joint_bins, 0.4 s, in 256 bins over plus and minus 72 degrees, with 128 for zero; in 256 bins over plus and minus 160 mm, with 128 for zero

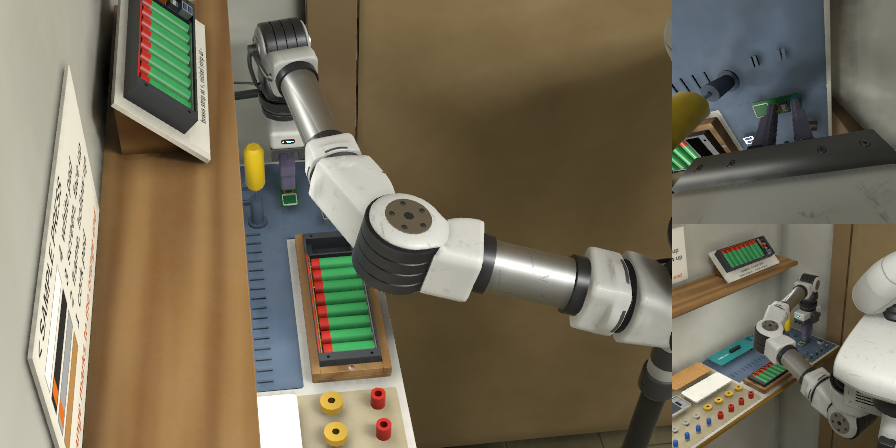R joints 17 102 87 73 80 96 -79, 594 -497 30, 0 0 -100, -21 -98 0, 20. Torso joints 478. Camera 899 635 1021, -23 -69 -68, -95 32 0

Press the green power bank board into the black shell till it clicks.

128 128 128 128 128 128 128 0 128
